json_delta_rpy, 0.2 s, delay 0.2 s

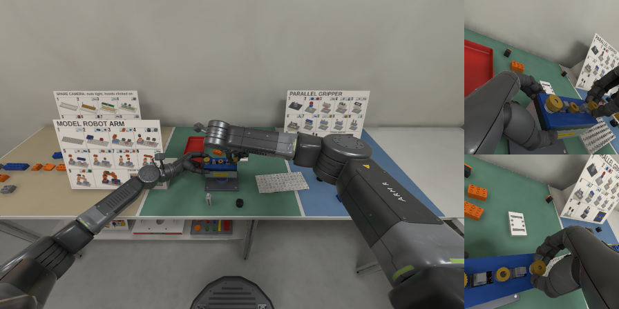R 526 -8 989, 0 0 -100, 80 -60 -1, 17, tips 13 30 124, 24 61 125, 6 62 125, -10 40 61, -21 40 55. L 527 105 953, 0 -94 -34, -100 0 0, 53, tips 15 -13 124, 24 -81 125, 7 -81 125, -10 -43 56, -22 -42 51. Base. Head 0 45. Camera 75 2 1471, 71 0 -71, 0 -100 0

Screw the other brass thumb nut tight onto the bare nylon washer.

{"right": {"position": {"x": -0.2, "y": -0.2, "z": -0.4}, "rotation": {"roll": 0.2, "pitch": 0.3, "yaw": -0.2}, "grip": 0.02, "little": {"little_x": 0.1, "little_y": -0.2, "little_z": -1.1}}, "left": {"position": {"x": -0.1, "y": -0.5, "z": 0.1}, "grip": 0.40}}
